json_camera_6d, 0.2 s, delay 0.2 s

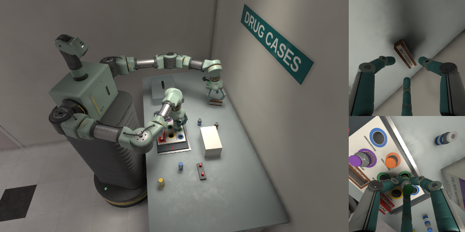R 29 49 1122, 15 63 76, 61 55 -57, 19, tips 0 -19 146, 14 8 146, -15 8 146. L 286 -136 1266, 23 62 75, 20 -79 58, 58, tips 0 37 147, 32 -18 147, -32 -18 147. Base. Camera 947, -4 -67 -74
{"right": {"position": [0.029, 0.049, 1.122], "rotation": [0.776, -0.553, 0.303, 0.612, 0.548, -0.570], "gripper": 0.019, "thumb": [0.000, -0.019, 0.146], "index": [0.014, 0.008, 0.146], "middle": [-0.015, 0.008, 0.146]}, "left": {"position": [0.286, -0.136, 1.266], "rotation": [-0.953, -0.014, 0.304, 0.198, -0.787, 0.584], "gripper": 0.058, "thumb": [0.000, 0.037, 0.147], "index": [0.032, -0.018, 0.147], "middle": [-0.032, -0.018, 0.147]}, "base": [0.000, 0.000, 0.000]}

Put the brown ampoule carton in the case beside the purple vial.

{"right": {"position": [0.030, 0.053, 1.127], "rotation": [0.775, -0.557, 0.297, 0.612, 0.547, -0.571], "gripper": 0.004, "thumb": [0.000, -0.008, 0.141], "index": [0.001, 0.000, 0.139], "middle": [-0.002, 0.000, 0.139]}, "left": {"position": [0.288, -0.112, 1.291], "rotation": [-0.953, -0.014, 0.304, 0.198, -0.788, 0.583], "gripper": 0.062, "thumb": [0.000, 0.039, 0.147], "index": [0.033, -0.019, 0.147], "middle": [-0.034, -0.019, 0.147]}, "base": [0.000, 0.000, 0.000]}
